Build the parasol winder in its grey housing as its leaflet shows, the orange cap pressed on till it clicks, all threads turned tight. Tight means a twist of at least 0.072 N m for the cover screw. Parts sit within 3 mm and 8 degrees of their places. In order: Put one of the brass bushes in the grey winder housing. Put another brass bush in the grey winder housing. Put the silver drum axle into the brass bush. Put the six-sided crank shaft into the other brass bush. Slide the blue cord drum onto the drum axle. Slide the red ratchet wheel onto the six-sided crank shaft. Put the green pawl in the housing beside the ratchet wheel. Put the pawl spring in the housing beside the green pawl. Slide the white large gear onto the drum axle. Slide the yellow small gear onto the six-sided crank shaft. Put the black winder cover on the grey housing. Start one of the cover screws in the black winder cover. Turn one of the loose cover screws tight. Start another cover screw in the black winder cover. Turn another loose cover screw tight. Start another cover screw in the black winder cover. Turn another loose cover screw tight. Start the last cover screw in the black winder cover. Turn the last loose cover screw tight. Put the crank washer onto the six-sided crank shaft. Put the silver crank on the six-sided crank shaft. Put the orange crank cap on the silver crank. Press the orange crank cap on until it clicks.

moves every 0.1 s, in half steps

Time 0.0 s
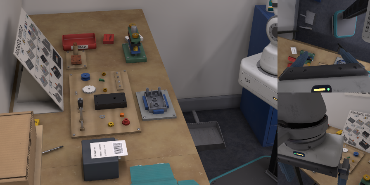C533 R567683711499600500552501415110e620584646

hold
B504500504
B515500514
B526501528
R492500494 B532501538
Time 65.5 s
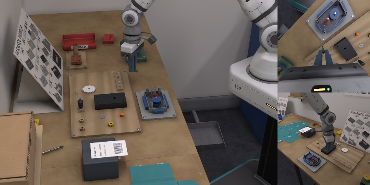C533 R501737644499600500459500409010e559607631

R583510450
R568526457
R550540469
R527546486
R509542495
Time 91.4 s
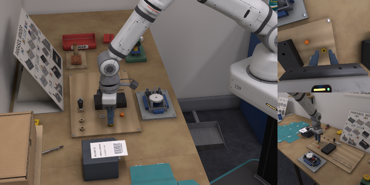C533 R480756587500600500500500400033e541628600

R500512500
R500524500
R500526500500502500500
R500518500
R501512502
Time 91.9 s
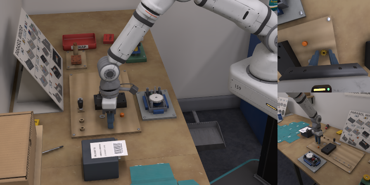C533 R480761587500600500499500400033e539632599

R501508502
hold
hold
R500498500500500500496
hold
R500500500
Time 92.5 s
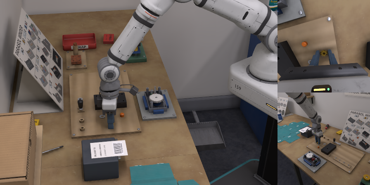C533 R480762588500600500499500400029e538632599

R500500500500500500496
hold
R500500500500500500496
hold
R500500500500500500496
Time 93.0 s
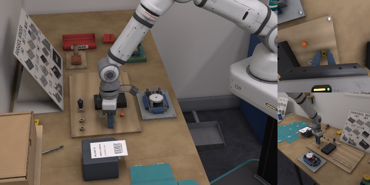C533 R480762588500600500499500400018e538632599

hold
R500498500500500500496
hold
R502500499498500501496
hold
R501500502500500500500
hold
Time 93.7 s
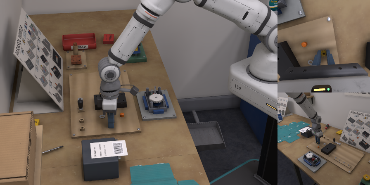C533 R480762588500600500499500400018e538632599

hold
hold
R500482500500494500500
R503462503500484500500
R512440511500468500500
R522426523500454500500
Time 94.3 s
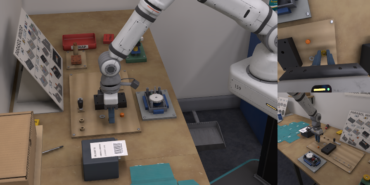C533 R481755589500600500512500401018e542627600

R537426539500440500500
R552436553500430500500
R562452563499422498500
R569466568500418497500
R571476571502418499500
